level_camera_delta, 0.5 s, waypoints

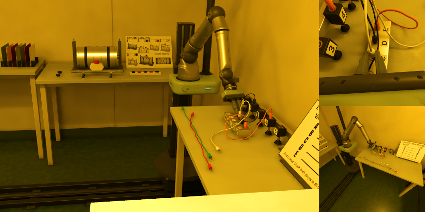R 428 643 1641, 24 71 -67, -94 0 -34, 13. Base. Camera 1545, 1 35 94, 100 -2 0

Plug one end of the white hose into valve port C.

R500528500501500500487 B500500500
